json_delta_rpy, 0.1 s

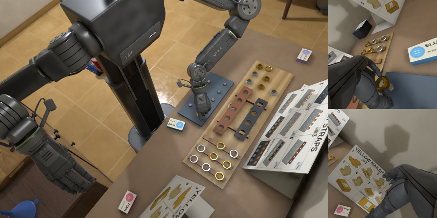R 330 -412 1195, 0 0 -100, 100 0 0, 81, tips 13 -10 103, 18 89 104, 3 90 105, -11 90 102, -24 88 86. L 330 46 823, 0 0 -100, -77 64 0, 18, tips 14 -18 91, 14 -59 92, 5 -38 52, -9 -35 47, -18 -35 43. Base. Camera 653 -322 1690, -46 28 -84, 72 67 -17

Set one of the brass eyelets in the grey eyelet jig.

{"left": {"grip": 0.04}}
